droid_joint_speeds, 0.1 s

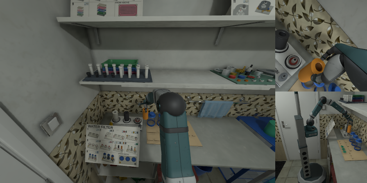R joints 12 28 98 18 0, 663 -108 248, -2 0 -100, 98 -20 -2, 32, tips 15 14 124, 15 78 125, 6 45 63. Torso joints 731. Base. Camera 27 148 847, 83 -23 -50, -27 -96 0

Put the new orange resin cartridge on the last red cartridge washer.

[-0.24, 0.47, -0.50, 0.02, 0.04, 0.82, 0.000, 0.000, 0.000, 0.000, 0.000, 0.000, 0.000, 0.000, 0.000, 0.000, 0.000, 0.000, 0.00]
